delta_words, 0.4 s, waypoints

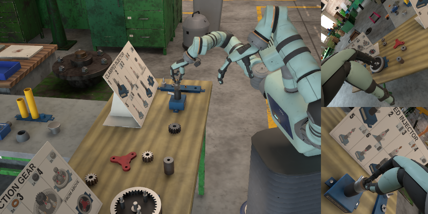R 38 740 1407, -5 100 2, -98 -5 18, 2, tips 12 29 105, 13 49 106, 6 37 57. L 208 487 926, 0 100 0, 99 0 16, 81, tips 13 10 103, 18 -89 104, 3 -90 105. Base. Camera 880, -3 53 85, 100 5 0

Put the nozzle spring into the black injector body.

R right 0 tipaway 0 open 12t500487502i499516502m500500502 L right 0 B500500500
